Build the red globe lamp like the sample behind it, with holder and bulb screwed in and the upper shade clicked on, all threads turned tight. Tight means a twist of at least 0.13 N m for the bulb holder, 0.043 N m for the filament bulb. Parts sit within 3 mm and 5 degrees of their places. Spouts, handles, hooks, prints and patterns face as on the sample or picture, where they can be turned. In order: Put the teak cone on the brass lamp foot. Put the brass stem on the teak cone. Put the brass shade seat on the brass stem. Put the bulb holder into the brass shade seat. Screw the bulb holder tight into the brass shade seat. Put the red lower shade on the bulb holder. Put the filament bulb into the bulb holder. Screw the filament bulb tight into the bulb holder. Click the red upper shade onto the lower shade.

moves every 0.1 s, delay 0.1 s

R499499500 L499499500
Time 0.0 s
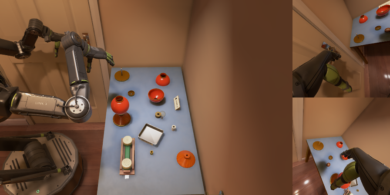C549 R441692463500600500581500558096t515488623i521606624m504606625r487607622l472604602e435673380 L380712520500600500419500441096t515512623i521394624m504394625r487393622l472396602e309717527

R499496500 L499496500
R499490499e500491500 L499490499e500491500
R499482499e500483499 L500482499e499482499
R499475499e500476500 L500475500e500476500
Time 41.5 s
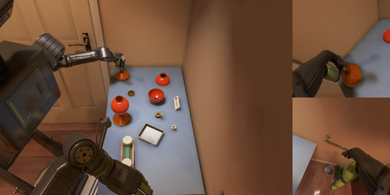C549 R487670306500600500596500472096t515488623i521606624m504606625r487607622l472604602e418652259 L459746525512599505469509405000t511460622i527442626m505451621r490457556l478458551e372697474

L499500501t506484494i494514495m500502500
L499501501
L499503501
L499505501i496517494
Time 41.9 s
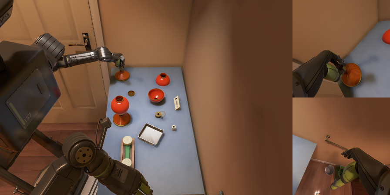C549 R487670306500600500596500472096t515488623i521606624m504606625r487607622l472604602e418652259 L459746525513599505469509405000t512460622i525440627m505453621r490457556l478458551e371697473

L499506501
L499507502
L499507502
L499506501t504482493i495515494m501499500
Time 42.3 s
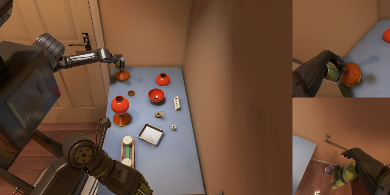C549 R487670306500600500596500472096t515488623i521606624m504606625r487607622l472604602e418652259 L459748525513599505469509405000t512460622i526441626m505453621r490457556l478458551e372698472

L499506501
L499506501
L499506501
L500506501
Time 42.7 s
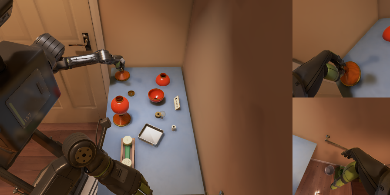C549 R487670306500600500596500472096t515488623i521606624m504606625r487607622l472604602e418652259 L458751525513599505469509405000t513460622i526440627m506453621r490457556l478458551e372699472

L500504501t502483493i496516494m500499501
L500499500
L500499501i496517493
hold
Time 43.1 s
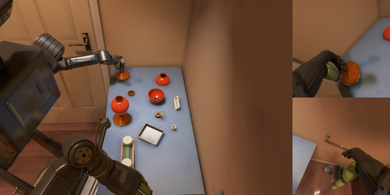C549 R487670306500600500596500472096t515488623i521606624m504606625r487607622l472604602e418652259 L458751524513599505469509405000t512459622i526440627m506452621r490457556l478458551e372699471

hold
hold
Li495514495m500501500
Lt502491497i496509497
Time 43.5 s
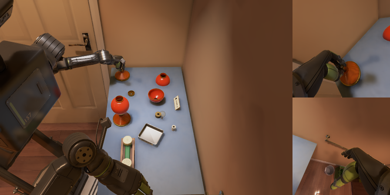C549 R487670306500600500596500472096t515488623i521606624m504606625r487607622l472604602e418652259 L459751525513599505469509405000t511459622i527441626m506451622r490457556l478458551e372699471

L499500500t500499500i499502500m500501500
Lt500502500i500499500m500498500
Lt500504500i500497499m500495500
L500497500t501509500i500492499m500488501r500501501l500501501
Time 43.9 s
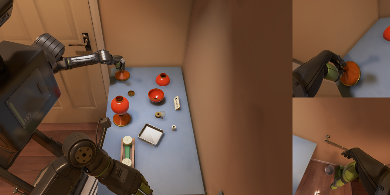C549 R487670306500600500596500472096t515488623i521606624m504606625r487607622l472604602e418652259 L458751525513599505469509405001t511461622i527439627m505451622r490457556l478458551e372699471

L500491500t502521501i498481498m500477502r500501502l500500503
L500485499t503528502i499474498m501461502r500502506l500501504
L500482498500502500500t503523502i498482500r500501504l501502506
L504483493500506500500i498492500m501484501r500503504
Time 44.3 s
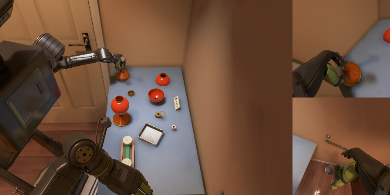C549 R487670306500600500596500472096t515488623i521606624m504606625r487607622l472604602e418652259 L459747525513599505469509405049t513483624i526417625m506421624r490459560l478459554e372698472

L511487484500513501500m500499501r500502503l500501502
L517492474500521501500t501502500r500501503l500500502
L519499465499527503500r500500502
L518505460499530504500e498480519
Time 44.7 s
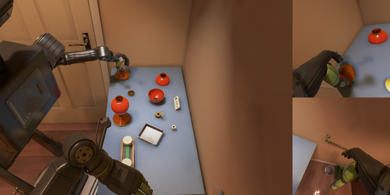C549 R487670306500600500596500472096t515488623i521606624m504606625r487607622l472604602e418652259 L464743517512599502447508415063t515492624i524414625m506414625r490461564l478460558e370694476

L514512458500531504500r500499502e500480520
L511517457500531504500
L512517458500531504500l501501501
L514517460500531503500
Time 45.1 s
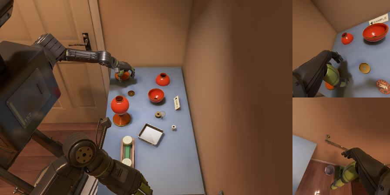C549 R487670306500600500596500472096t515488623i521606624m504606625r487607622l472604602e418652259 L470749499505600499414504448063t515492624i524414625m506414625r490460566l478460559e370687484

L515518466501528503500
L513519475501523503500
L507516487501516502500
L502511495500510501500
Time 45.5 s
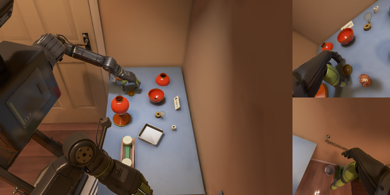C549 R487670306500600500596500472096t515488623i521606624m504606625r487607622l472604602e419652259 L477757486500600500401500484063t515492624i524414625m506414625r490460566l479461560e380681493

L500505498
L499501499500501499500
L499499500
hold
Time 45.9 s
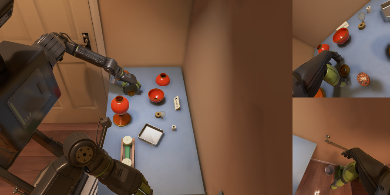C549 R487670306500600500596500472096t515488623i521606624m504606625r487607622l472604602e419652259 L477759485500600500400500490063t515492624i524414625m506414625r490460566l479461560e383679495

L500499500t500495500i499506500m500505500
L500501500
L501503500t500495500i500506500m500505500
L501503500t500496500i500505500m500505500
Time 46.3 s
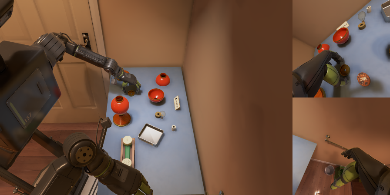C549 R487670306500600500596500472096t515488623i521606624m504606625r487607622l472604602e419652259 L477760486500600500400500490054t515488624i523419625m506418625r490460566l479461560e384680495

L500503500t500496500m500505500
L499503500t500499500i500501500m500501500
L499504500t500492499i500504500m500503499r500500499l500500499
L500504500t500498500i500501500m500501500r500500501l500499500
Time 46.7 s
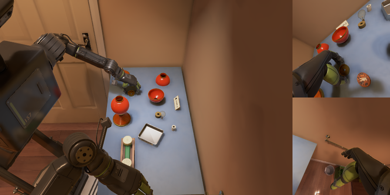C549 R487670306500600500596500472096t515488623i521606624m504606625r487607622l472604602e419652259 L477762486501600500400500490047t515485624i524422625m506422625r490460566l479461560e384681494

L500503500t501490499i500505500m500506499r500500498l500499498
L499503500t500502500i500499500m500500501r500500501l500500501
L499503499
L499499499t499504500r500500501l500501501
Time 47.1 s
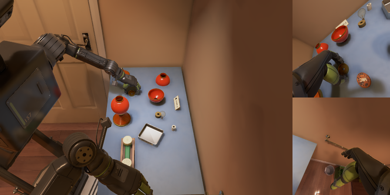C549 R487670306500600500596500472096t515488623i521606624m504606625r487607622l472604602e419652259 L478763486501600500400501490039t515480624i524425625m506425625r490460565l479461559e385681494

Lt500505501i500497501
L499499500t500502500m501498500
Li500499500
Lt500499500m500499500
Li500500499
Lt500495500i500505500m500505500
Lt500495500m500505500
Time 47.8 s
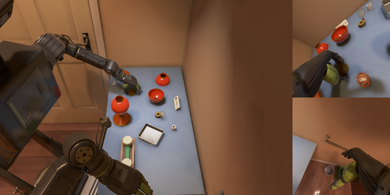C549 R487670306500600500596500472096t515488623i521606624m504606625r487607622l472604602e419652259 L478763486501600500400501490046t515483624i524423625m506423625r490460566l478461560e385681494

L499498500m500505500
Lt500496500i500505500m500505500
Li500502499m500502499
Lt501486497i499506499m500506498r500499498l501499498
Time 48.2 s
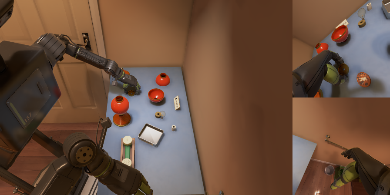C549 R487670306500600500596500472096t515488623i521606624m504606625r487607622l472604602e419652259 L477763486500600500400500490038t515480624i524427626m506427626r490460566l478461560e385681494

Lt502476494i499510498m499510497r500500497
Lt502474493i499512498m499511497l501499497
Lt502475493i499514497m500513496r500500497
Lt502475493m500514496r500500497l500500498
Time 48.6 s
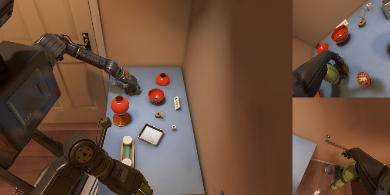C549 R487670306500600500596500472096t515488623i521606624m504606625r487607622l472604602e419652259 L477763486500600500400500490035t515478624i524428625m506428625r490460564l479460558e385681494

Lr500500497l500500498
L499498499r500500497l500500498
L499493499
L498487501500497500500m500512496r500499497l500499498
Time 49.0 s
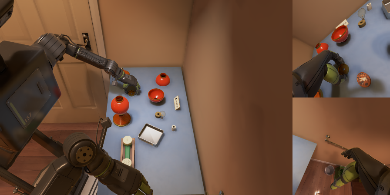C549 R487670306500600500596500472096t515488623i521606624m504606625r487607622l472604602e419652259 L477763486501600500400500490034t515478624i525429625m506429625r490460560l479460555e385681494

L496480509500490500500
L491476518500483500500
L486473529500476500500r500499498l500499498
L483471536501472500500
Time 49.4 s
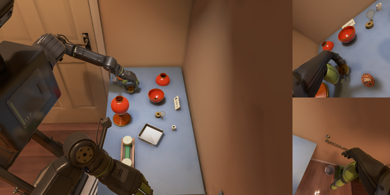C549 R487670306500600500596500472096t515488623i521606624m504606625r487607622l472604602e419652259 L476756490500600499403500477034t515478624i525429625m506429625r490459558l479459553e380681492

L481470539501471500500
L481470539501470500500i497513497r499499499
L481474540500470500500e494504493
L481479541500471500500e499504496
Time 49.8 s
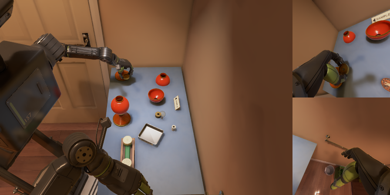C549 R487670306500600500596500472096t515488623i521606624m504606625r487607622l472604602e419652259 L467743507501600500422500438034t515478624i524429625m506429625r490458556l478458551e371684486

L483490538501474501500e503506497
L486500531501479501500e506508497
L492506519501487500500e505507497
L497508508501493500500
